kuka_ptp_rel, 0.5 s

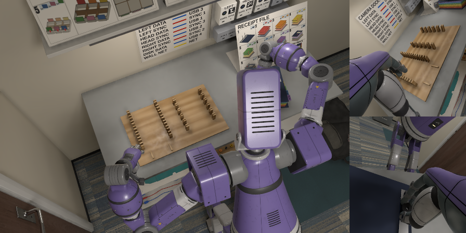R joints 129 48 -114 73 -49 95 54, 480 -279 87, 0 0 -100, -82 57 0, 14, tips 15 32 124, 24 59 125, 6 63 125, -10 43 56. L joints 6 55 85 126 108 -115 -14, 240 421 255, 0 0 -100, -86 51 0, 96, tips 15 12 123, 21 -106 124, 4 -106 125, -13 -107 122. Torso joints 358. Base. Camera -198 367 1432, 45 -12 -89, -32 -95 -4

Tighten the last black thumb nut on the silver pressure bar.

R: PTP_REL {A1 1.44, A2 2.28, A3 -1.71, A4 1.81, A5 2.55, A6 -4.63, A7 6.31}
R: GRIP(0.0)
R: SET_thumb({thumb_x 0.1, thumb_y 4.5, thumb_z -2.0})
R: SET_index({index_x -0.1, index_y -2.8, index_z -0.7})
R: SET_middle({middle_x -0.3, middle_y -2.2, middle_z -0.6})
L: PTP_REL {A1 0.03, A2 0.10, A3 0.03, A4 -0.10, A5 0.04, A6 -0.01, A7 0.02}
